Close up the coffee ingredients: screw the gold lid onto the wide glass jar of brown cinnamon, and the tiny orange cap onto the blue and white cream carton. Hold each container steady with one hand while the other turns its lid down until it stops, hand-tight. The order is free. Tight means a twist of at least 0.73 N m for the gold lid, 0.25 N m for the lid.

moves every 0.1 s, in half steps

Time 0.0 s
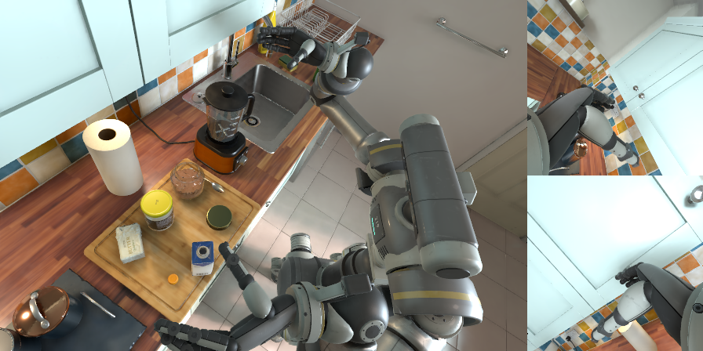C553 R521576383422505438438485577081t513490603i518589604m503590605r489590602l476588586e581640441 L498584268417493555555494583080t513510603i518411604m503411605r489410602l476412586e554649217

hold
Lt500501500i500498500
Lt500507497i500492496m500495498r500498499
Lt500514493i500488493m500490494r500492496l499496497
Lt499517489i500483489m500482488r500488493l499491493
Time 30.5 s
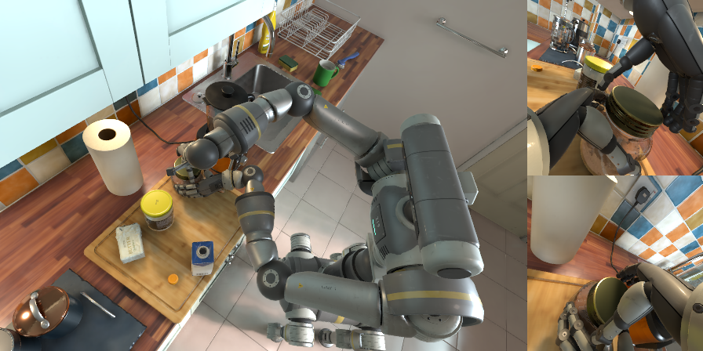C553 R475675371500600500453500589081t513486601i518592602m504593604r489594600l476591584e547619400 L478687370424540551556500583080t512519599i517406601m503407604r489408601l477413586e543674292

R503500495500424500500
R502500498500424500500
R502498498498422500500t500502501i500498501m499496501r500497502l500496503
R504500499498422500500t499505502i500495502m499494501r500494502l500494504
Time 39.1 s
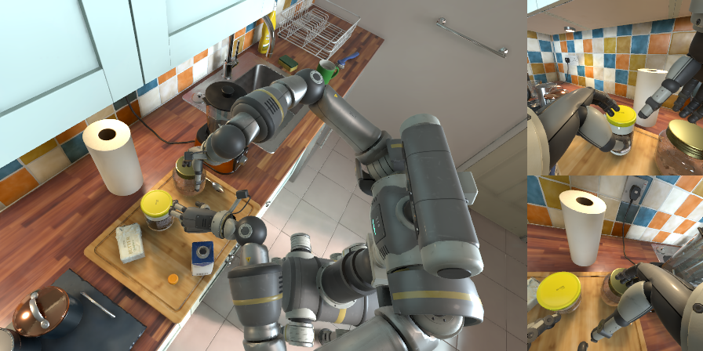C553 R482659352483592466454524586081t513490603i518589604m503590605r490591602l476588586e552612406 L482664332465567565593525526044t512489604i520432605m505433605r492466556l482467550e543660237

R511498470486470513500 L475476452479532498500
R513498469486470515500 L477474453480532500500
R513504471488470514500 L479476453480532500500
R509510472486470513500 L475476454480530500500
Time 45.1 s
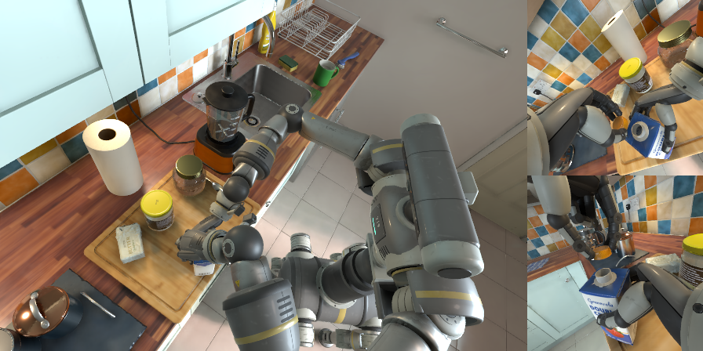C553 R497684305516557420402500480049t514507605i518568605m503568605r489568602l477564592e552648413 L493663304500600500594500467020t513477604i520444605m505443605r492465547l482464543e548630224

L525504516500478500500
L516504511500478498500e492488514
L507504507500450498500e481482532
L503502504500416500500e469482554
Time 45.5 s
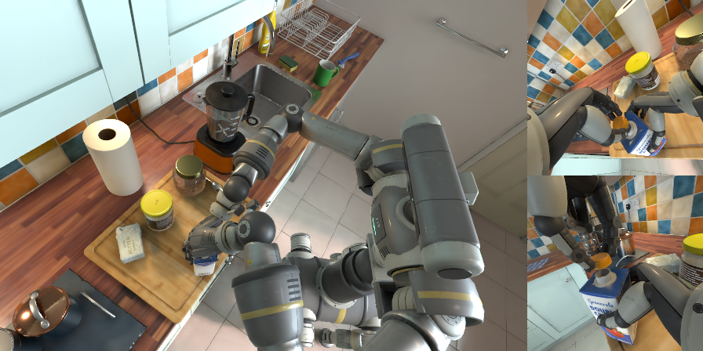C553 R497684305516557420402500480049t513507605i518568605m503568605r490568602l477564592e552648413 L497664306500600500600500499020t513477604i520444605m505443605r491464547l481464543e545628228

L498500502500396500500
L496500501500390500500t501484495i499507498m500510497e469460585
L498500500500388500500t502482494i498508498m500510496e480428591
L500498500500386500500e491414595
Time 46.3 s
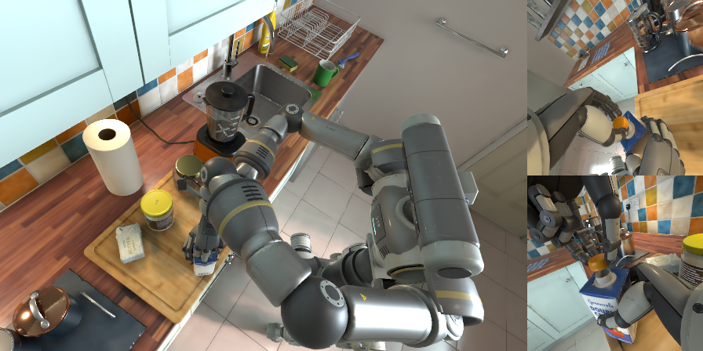C553 R497684306516557420402500480049t513507605i518568605m503568605r490568602l477564592e552648413 L496664306500600500493500600020t514476604i520444605m505443605r491464547l481464543e539605265

L498500498500434500500
L500498500500476500500
Lt500486496i499507498m500509497
Lt499489497i499505499m500507498
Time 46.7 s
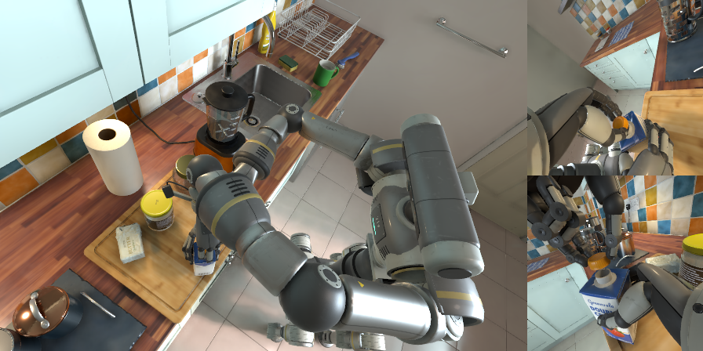C553 R497684306516557420402500480049t513507605i518568605m503568605r490568602l477564592e552648413 L496664306500600500473500596020t514476604i520444605m505443605r491464547l481464543e539604270

L500502500
hold
L502506498507500503500m500508497
L505512493519500505500e507488462
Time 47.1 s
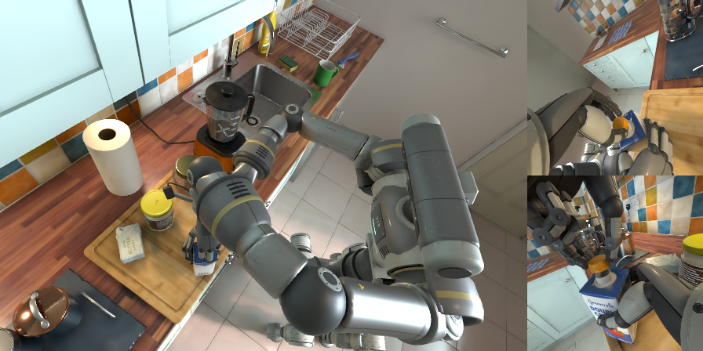C553 R497684306516557420402500480049t513507605i518568605m503568605r490568602l477564592e552648413 L497665306499600503474497596020t513477604i519444605m505443605r491464547l481464543e539604269

L506514489529500505500e513480449
L504510489532500506500e515480448
L501508496523500504500
L498504502511500502500
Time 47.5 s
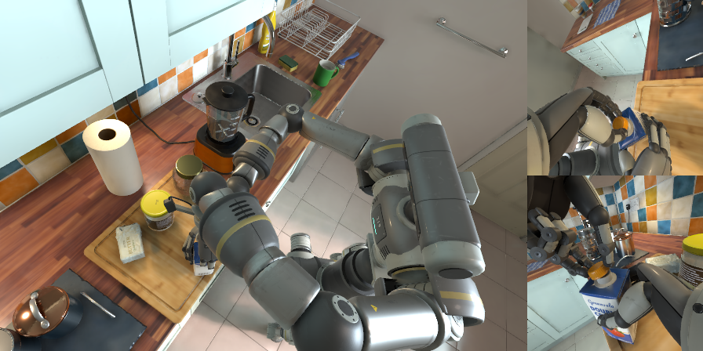C553 R497684305516557420402500480049t513507605i518568605m503568605r490568602l477564592e552648413 L497667305496597522474478594020t513477604i519444605m505443605r491464547l481464543e542601259

L497504509498500498500
L496502511485500497500
L498502511477500496500
L497502509475500496500
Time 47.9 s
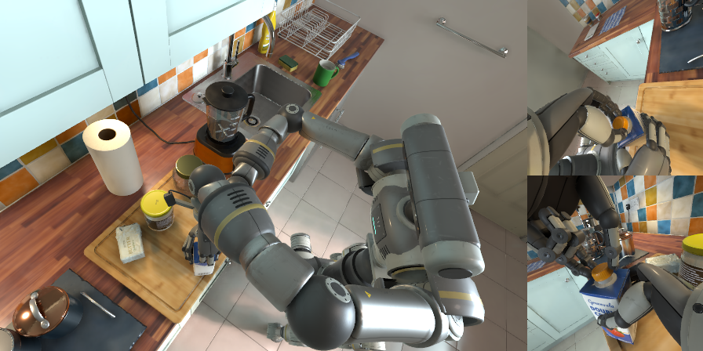C553 R497684306516557420402500480049t513507605i518568605m503568605r490568602l477564592e552648413 L497667306498599511474489596020t513477604i519444605m505443605r491464547l481464543e541602265

Rm501494499r499497500 L499502506479500496500t500487496i500507498m500509497
Lt500485495
Lt500484495i499508497m500510496
Lt501483495
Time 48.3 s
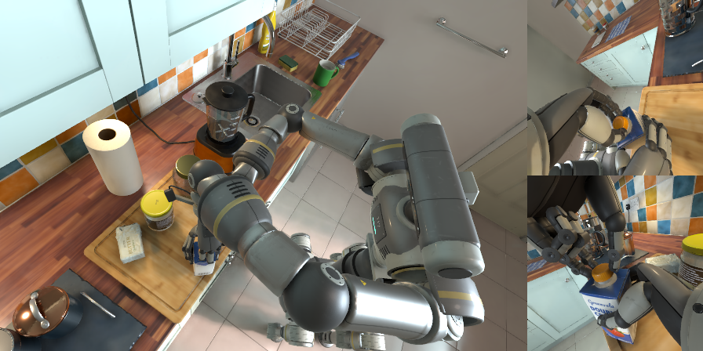C553 R497684306516557420402500480049t513507605i518568605m504568605r489568602l477564592e552648413 L497667306499600504473496596020t513476604i520444605m505443605r491464547l481464543e540603270

Lt500489497i499505498m500508497
L498502502498500500500i499506499
L500506500494500499500i499505499
L500508500493500497500
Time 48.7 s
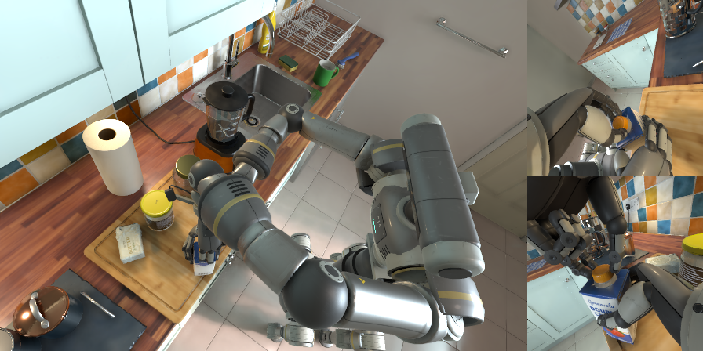C553 R497684306516557420402500480049t513507605i518568605m504568605r489568602l477564592e552648413 L497668306500600501473499596020t513476604i520444605m505443605r491464547l481464543e540603271

Lt501487496i499507498m500509497
Lt501485496i499508498
L500504500t501483495i499509498m500510496
hold
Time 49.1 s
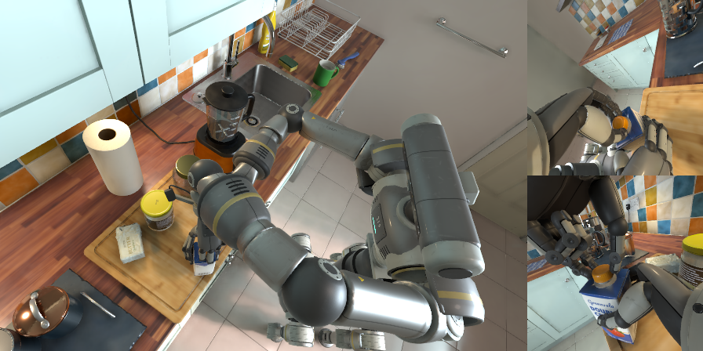C553 R497684306516557420402500480049t513507605i518568605m504568605r489568602l477564592e552648413 L497668306500600500473500596020t513476604i520444605m505443605r491464547l481464543e540604272

hold
L498506500500544500500t501481493i498509497m500511496
L500506502500588500500
L502504502500608500500t502482494e519466450
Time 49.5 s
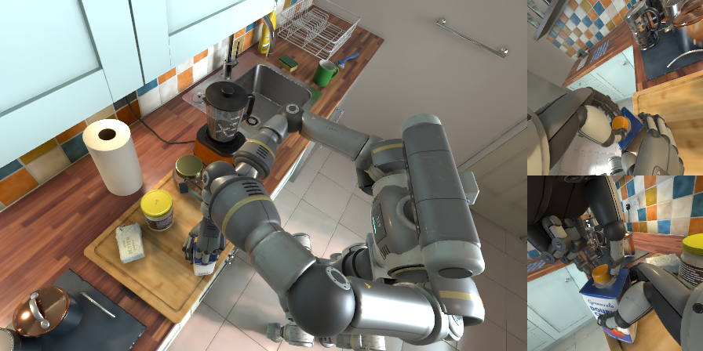C553 R497684306516557420402500480049t513507605i518568605m504568605r489568602l477564592e552648412 L497668306500600500513500599020t513476604i520444605m505443605r491464547l481464543e541601269

L500504502502610500500t502480493i499509497m500512496
Rt501521498m500494499 L500504502502610500500t502478492i499511497m500513495e521480427
L500504500500610500500
L502504500500610500500i498510497e525498412
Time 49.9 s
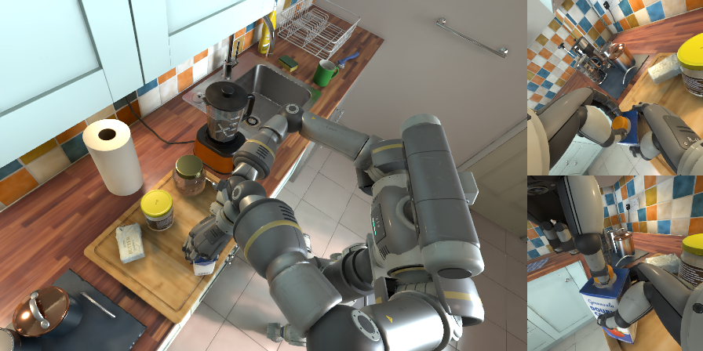C553 R497684306516557420402500480049t513507605i518568606m504568605r489569602l477564592e552648413 L497668307500600500580500560019t512476604i520445605m506443605r491464547l481464543e545597254

L502506500500610500500i498509497m499512495
L502504500502610500500t503479493m499512496e530518405
L502504500502608500500
L502504500500602500500t503480493i499508498m500511496e527530422
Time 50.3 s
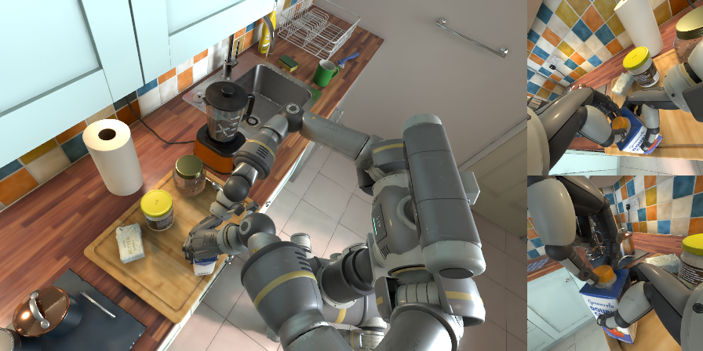C553 R497684306516557420402500480049t513507605i518568606m504568605r489568602l477564592e552648412 L498668306500600500599500485019t512476604i520445605m505443605r491464547l481464543e551600235

L500506500500596500500t503481494
L500506500500590500500t503482494i499507498m500510496
L500504498502582500500
L500504498502578500500t503483495m499509497
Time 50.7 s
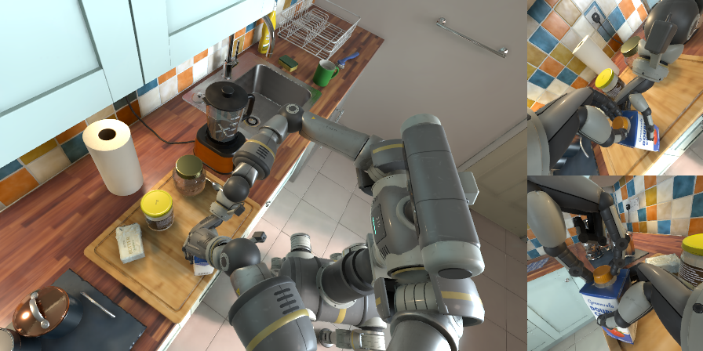C553 R497684306516557420402500480049t513507605i518568606m504568605r489568602l477564592e552648413 L498668306500600499571500430020t513477604i520445605m506444605r491464547l481464543e554607225

L500504500502578500500e486582476
L500504500500580500500t502482494e479600484
L499506496500582500500m500509497e472604503
L500506498500592500500e466590524
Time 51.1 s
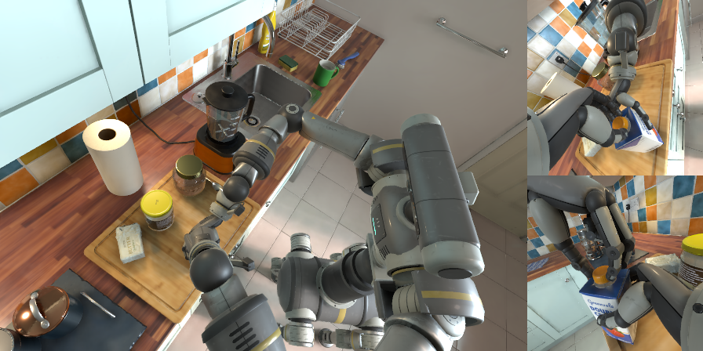C553 R497684306516557420402500480049t513507605i518568606m504568605r489568602l477564592e552648413 L498668306499600499520499402020t514477604i520445605m505444605r491464547l481464543e550625222

L500506498500604498500t502480494i498508498m500510497
L498506498500610498500t502480493
L498506498502610498500t502475490i498511496m500512495
L498506498500610500500t504463480i498519493m500519491r500500501l501501501e457506589
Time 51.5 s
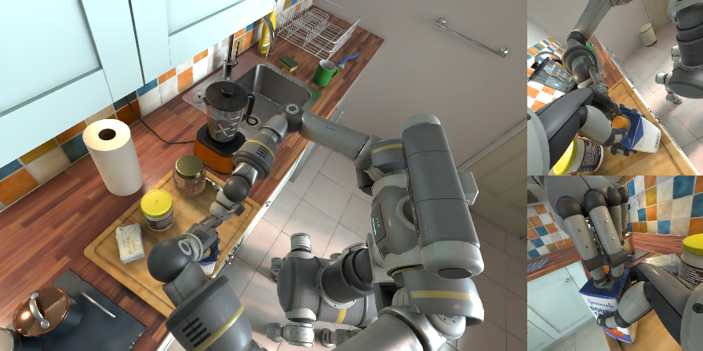C553 R497684306516557420402499480049t513507605i518568606m504568605r489568602l477564592e552648413 L498669306500600500454500411019t514476604i519445605m504444605r491464547l481464543e541635235

L498506500500610500500t505458475i498522491m500522489
L498504500500610500500t505457474i497523490m499523488e469488597
L500506500500606498500m499524488r500500499l500500499e478468591
L500504502498584498500i492518491m501524487e488458571
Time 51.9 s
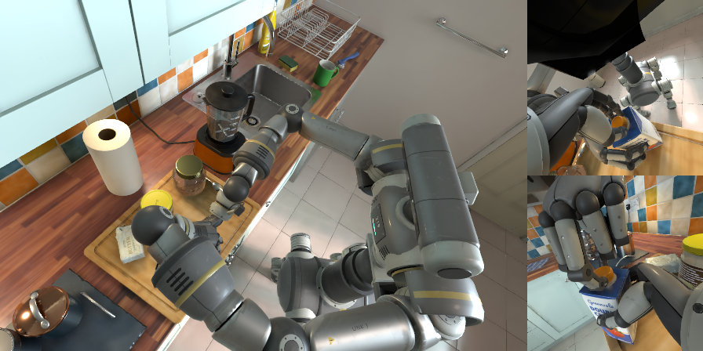C553 R497684306516557420402499480049t513507605i518568606m504568605r489568602l477564592e552648413 L497669306500600500402500478017t515475604i521447604m505444605r491464547l482465543e534631254

L500504502498560500500e494464548
L498504500500546500500e498466535
L498504500500542500500i503522491m499521489e502464532
L496502501500538500500t498458474e503466530
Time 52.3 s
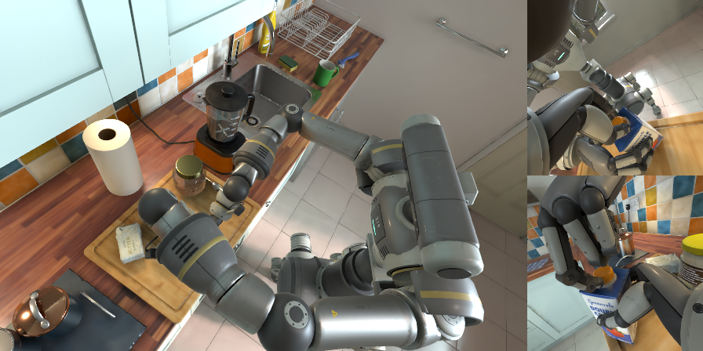C553 R497684306516557420402500480049t513507605i518568606m504568605r489568602l477564592e552648413 L498669306500600500401500512014t522473603i513446604m505447604r491464547l482465542e534624263

L496502501500534500500e505470528
L498502500500534500500t493461475i504523490e505474526
L498502500500534500500e504476522
Rt499521497m499494499r501497500 L498502502500532502500
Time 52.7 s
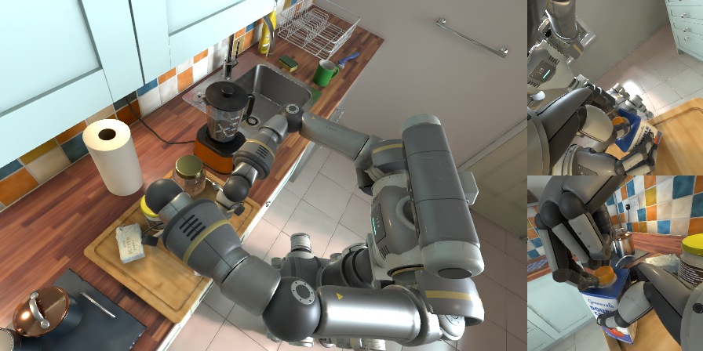C553 R497684306516557420402500480049t513507605i518568606m504568605r489568602l477564592e552648413 L497669306500600500406500535015t522474604i515446604m507446604r491464547l482465542e535618268

L498502502500528502500t493460474i501522490e502486514
L498502500500518500500
Lt491460474
Li495513495
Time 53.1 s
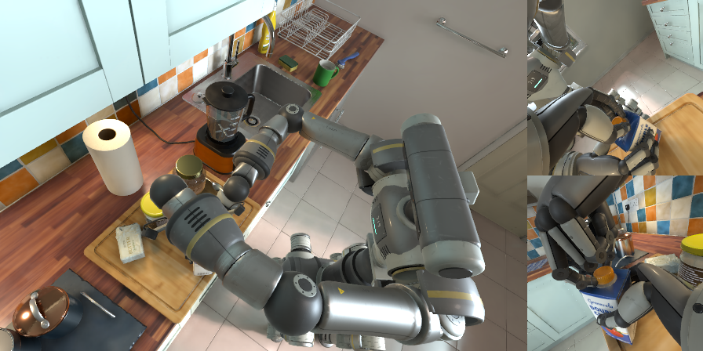C553 R497684306515557419402499481049t514507605i517568606m503568605r490568602l477564592e552648413 L497670306500600500410500544011t522473603i525453603m508446604r491464547l482465542e535616270

Li494507497
hold
L500502502500508500500t491461475i495512495m496522489
L500502502500514500500i495514494m496523488
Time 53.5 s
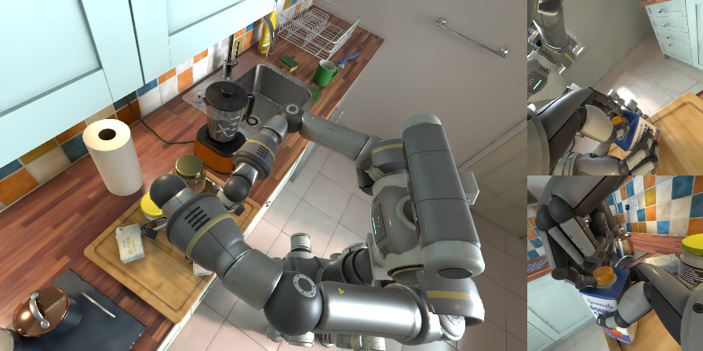C553 R497684306515557419402499481049t513507605i517568605m503568605r490568602l477564592e552649413 L497669306500600500412500547012t521472603i522449604m507445605r491464547l482465542e535616270

L500502502500516500500
L500502502500514500500e501490506
L500502502500510500500t492463476i497516493m499524487
hold
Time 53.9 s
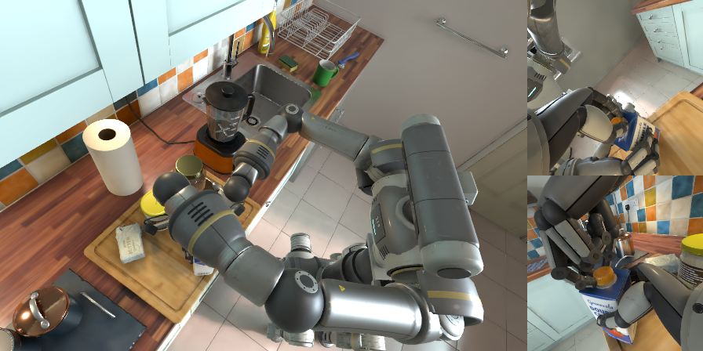C553 R497684306515557419402499481049t513506605i518568605m503568605r490568602l477564592e552649413 L497669305501600500415501553011t521471603i520450604m504445605r491464547l482465542e535615271

hold
hold
L500502502500490502500t494479491i498507498m501513495
L500502500500478502500t500501500i499500500m500501500
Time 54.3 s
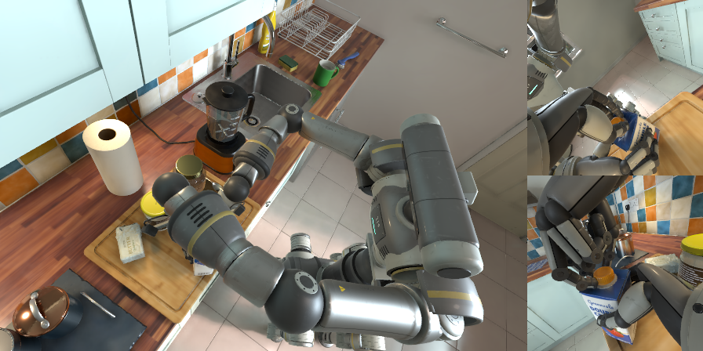C553 R497683306515557419402499481049t513506605i518568605m503568605r490568602l477564592e552649413 L497669306500600500413500549011t521471603i521449604m503445605r491464547l482465542e535615270

L500502498500480500500i500499500m500499500
L500502500500486500500
L498498502500490500500t499499499i500501499
L498494500502490500500i500500499m500499500
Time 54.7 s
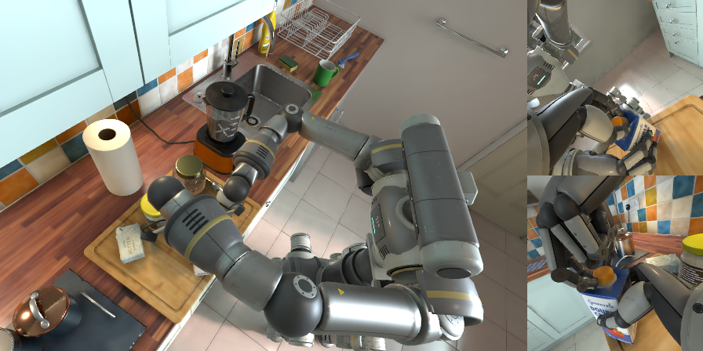C553 R497684306516557420402499480049t513507605i518568605m503568605r490568602l477564592e552649413 L497669305500600500408500539017t522474603i521447605m503443605r491464547l482465542e535616269

L500484500506484499500t499503500i500496500m500496500
L500476498511478496500t495510501i500491501m501491500r500502502l500501501
L500476498517476495500t492516501i499485501m502488500r500502505l500502504
L499488496519476494500t493515501i498486500m502488500r500501504l500501503e503498471
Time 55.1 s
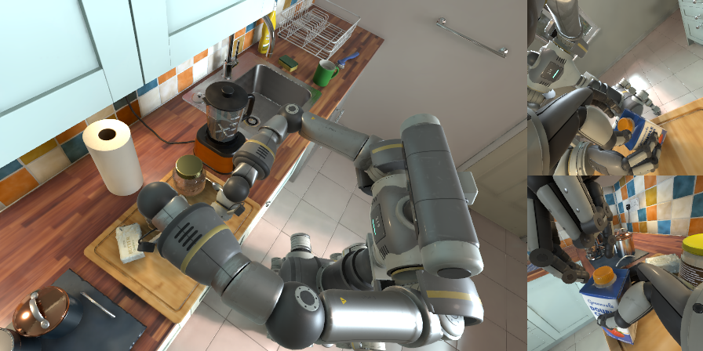C553 R497684306516557420402499480049t513507605i518568605m503568605r490568602l477564592e552648413 L497665306502600508404500526033t518482604i521438605m504435605r491466548l481466544e535616265

L497494496511484496500i499491500r500500506l501501505
Lm501497500
Lt499502500i500499500m500501500r500500504l501500503
L500502500
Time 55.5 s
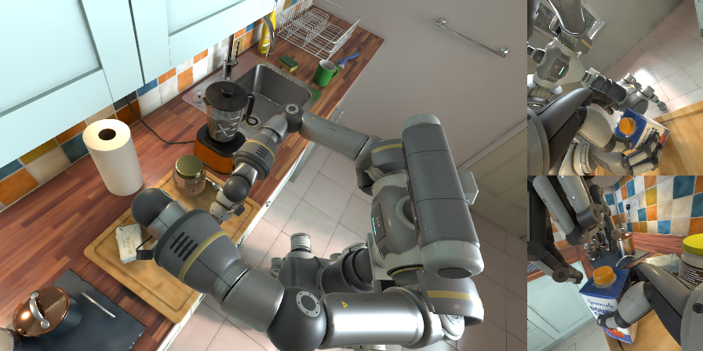C553 R497684305516557420402500480049t513507605i518568605m503568605r490568602l477564592e552648413 L497664305503599513402500520050t513492604i520429605m505429605r491466555l482467549e536616263

Ll500500502
hold
Lt499502501i499497501m500504499
Lt499507501i497491501m499518491
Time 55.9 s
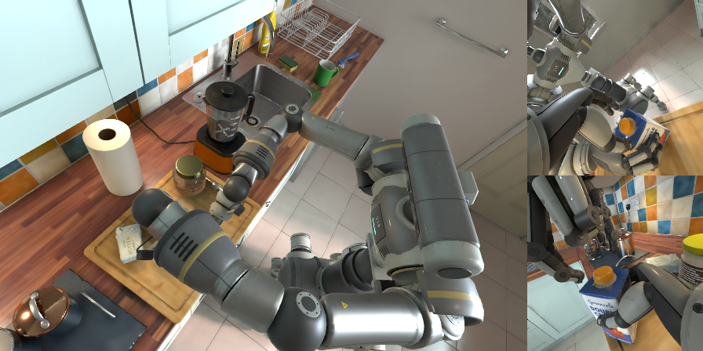C553 R497684305516557420402500480049t513507605i518568605m503568605r490568602l477564592e552648413 L497664305503599513402500520051t513494605i520427606m505431605r491466555l482467550e536616263

Lt500513500i495486500m499529476
Lt500515498i494486498m500528464
Lt500512498i495491498m500517470
Li498495499m501506481
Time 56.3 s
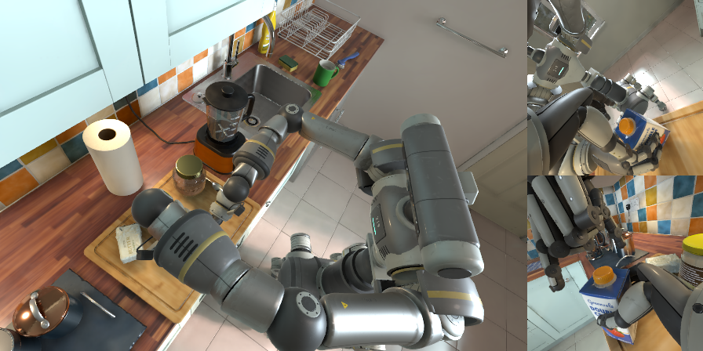C553 R497684305516557420402500480049t513507605i518568605m503568605r490568602l477564592e552648413 L497664305503599513402500520058t512508604i514413605m504462571r491466555l482467550e536616263

Li499498499m501501492
Lm501500495
L500502500502498500500t500494501i499502500
L500502500506494501500t500490502i499504501
